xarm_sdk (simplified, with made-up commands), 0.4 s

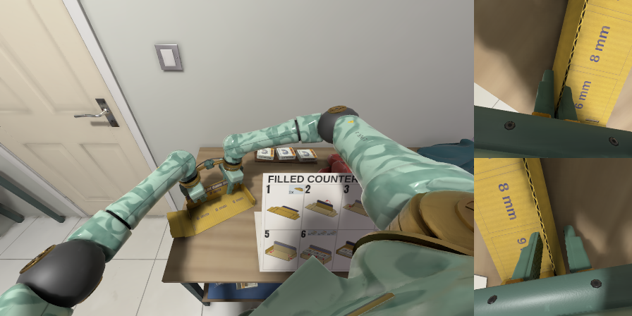R 502 -231 41, 3 17 -98, 100 -9 2, 28. L 514 -127 38, 0 -18 -98, -100 9 -2, 1. Base. Head -33 42. Camera 144 -46 561, 63 -41 -67, -54 -84 0
right.set_servo_cartesian([502.1, -230.8, 40.5, 178.9, -9.9, 85.1])
right.set_gripper_position(213)
left.set_servo_cartesian([513.6, -127.5, 38.5, -179.0, -10.5, -95.2])
left.set_gripper_position(10)
base.move(0.0, 0.0, 0.0)
head.move(-32.9, 41.7)

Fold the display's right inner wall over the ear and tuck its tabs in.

right.set_servo_cartesian([501.8, -230.8, 40.5, 178.9, -9.9, 85.0])
right.set_gripper_position(0)
left.set_servo_cartesian([513.1, -127.0, 38.6, -179.0, -10.5, -95.2])
left.set_gripper_position(264)
